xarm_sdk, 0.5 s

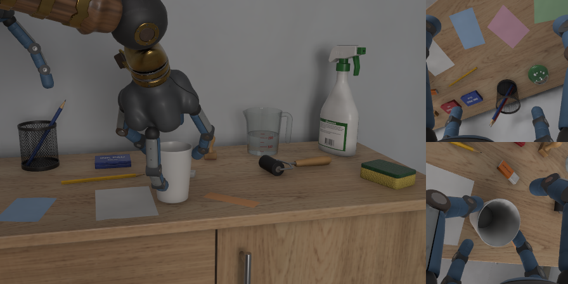R 687 -63 98, 54 22 -81, 38 -92 0, 69, tips 0 -41 179, 75 0 179, 0 47 183, -75 0 179. L 515 221 211, 1 -4 -100, -87 49 -2, 195, tips 0 110 179, 110 0 179, 0 -110 179, -110 0 179. Camera 25 -562 329, 82 51 -26, 53 -85 1
right.set_servo_cartesian([687.0, -62.7, 97.7, 179.9, -35.9, 22.5])
right.set_gripper_position(300)
right.move_thumb(0.0, -41.2, 178.8)
right.move_index(74.6, 0.0, 179.3)
right.move_middle(0.0, 47.2, 183.0)
right.move_ring(-75.0, 0.0, 179.3)
left.set_servo_cartesian([515.2, 220.5, 210.8, -178.6, -1.6, -119.2])
left.set_gripper_position(850)
left.move_thumb(0.0, 109.8, 178.8)
left.move_index(109.8, 0.0, 178.8)
left.move_middle(0.0, -109.8, 178.8)
left.move_ring(-109.8, 0.0, 178.8)

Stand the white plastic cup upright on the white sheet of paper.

right.set_servo_cartesian([683.2, -59.9, 110.5, 179.9, -35.9, 22.5])
right.set_gripper_position(231)
right.move_thumb(0.0, -33.8, 177.5)
right.move_index(75.0, 0.0, 179.3)
right.move_middle(0.0, 42.5, 181.9)
left.set_servo_cartesian([515.3, 220.4, 210.8, -178.6, -1.5, -119.2])
